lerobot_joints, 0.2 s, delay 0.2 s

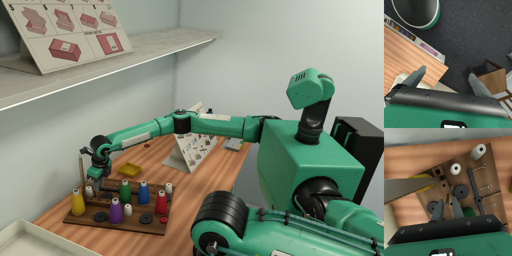R joints 85 22 -92 56 -99 80 55, 796 -201 108, 13 -5 -99, -34 -94 0, 21. L joints 3 116 11 109 119 -94 22, 433 489 385, 0 0 -100, 0 100 0, 110. Torso joints 583. Base. Camera 515 779 881, -9 -90 -43, -99 6 8
{"right_j1.pos": 85.3, "right_j2.pos": 21.8, "right_j3.pos": -91.6, "right_j4.pos": 55.6, "right_j5.pos": -98.6, "right_j6.pos": 80.0, "right_j7.pos": 54.7, "right_grip.pos": 19, "left_j1.pos": 3.2, "left_j2.pos": 115.9, "left_j3.pos": 10.6, "left_j4.pos": 109.1, "left_j5.pos": 119.0, "left_j6.pos": -93.7, "left_j7.pos": 21.8, "left_grip.pos": 100, "t1.pos": 582.6, "forward.pos": 0.0, "left.pos": 0.0, "turn_left.pos": 0.0}

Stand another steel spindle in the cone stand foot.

{"right_j1.pos": 84.5, "right_j2.pos": 21.7, "right_j3.pos": -91.8, "right_j4.pos": 55.4, "right_j5.pos": -98.9, "right_j6.pos": 79.1, "right_j7.pos": 54.7, "right_grip.pos": 19, "left_j1.pos": 3.3, "left_j2.pos": 115.8, "left_j3.pos": 10.6, "left_j4.pos": 109.1, "left_j5.pos": 118.9, "left_j6.pos": -93.7, "left_j7.pos": 21.8, "left_grip.pos": 100, "t1.pos": 582.7, "forward.pos": 0.0, "left.pos": -0.1, "turn_left.pos": 0.0}
